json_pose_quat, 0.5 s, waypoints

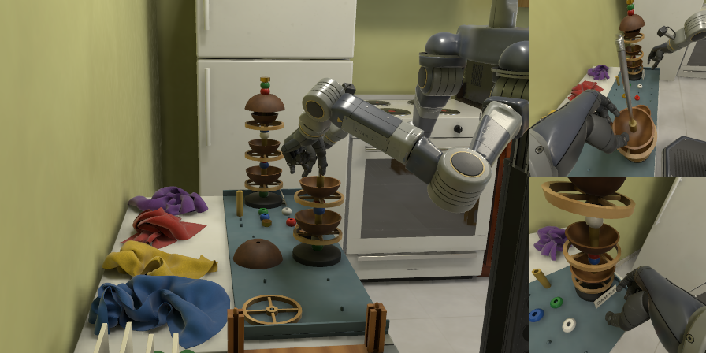R 452 -340 115, 35 19 -92, 45 -89 -1, 28, tips 15 17 125, 15 76 125, 6 43 74, -9 40 66, -22 39 59. L 491 74 245, -34 -25 -91, -59 81 0, 22, tips 15 -21 124, 15 -72 125, 6 -44 74, -10 -40 66, -22 -39 60. Base. Camera 747 1347 601, -11 -95 -28, -99 11 1
{"right": {"position": [0.452, -0.340, 0.115], "rotation": [0.053, -0.953, -0.225, -0.198], "gripper": 0.028, "thumb": [0.015, 0.017, 0.125], "index": [0.015, 0.076, 0.125], "middle": [0.006, 0.043, 0.074], "ring": [-0.009, 0.040, 0.066], "little": [-0.022, 0.039, 0.059]}, "left": {"position": [0.491, 0.074, 0.245], "rotation": [0.206, 0.304, -0.928, 0.066], "gripper": 0.022, "thumb": [0.015, -0.021, 0.124], "index": [0.015, -0.072, 0.125], "middle": [0.006, -0.044, 0.074], "ring": [-0.010, -0.040, 0.066], "little": [-0.022, -0.039, 0.060]}, "base": [0.000, 0.000, 0.000]}

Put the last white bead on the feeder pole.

{"right": {"position": [0.478, -0.259, 0.071], "rotation": [0.041, -0.958, -0.190, -0.213], "index": [0.015, 0.077, 0.125], "little": [-0.021, 0.039, 0.059]}, "left": {"position": [0.521, 0.134, 0.218], "rotation": [0.185, 0.493, -0.844, 0.103], "index": [0.015, -0.073, 0.125], "middle": [0.006, -0.043, 0.074], "little": [-0.021, -0.039, 0.059]}}
